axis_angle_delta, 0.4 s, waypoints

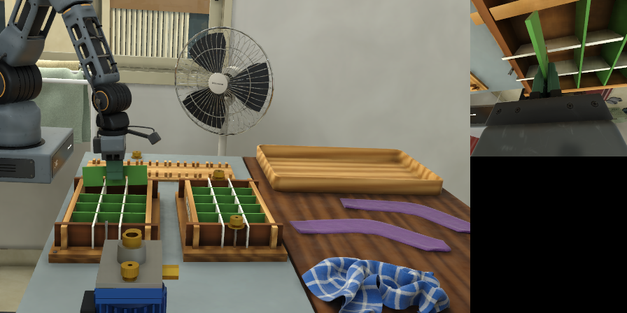R 353 -182 103, 5 0 -100, 7 -100 0, 3. Base. Camera 534 -1605 563, 8 96 -27, 100 -6 7

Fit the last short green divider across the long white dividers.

position: -0.2 0.0 -0.7; rotation: -0.04 1.00 -0.03 0.5; gripper: 0.0
base: 0.0 0.0 0.0
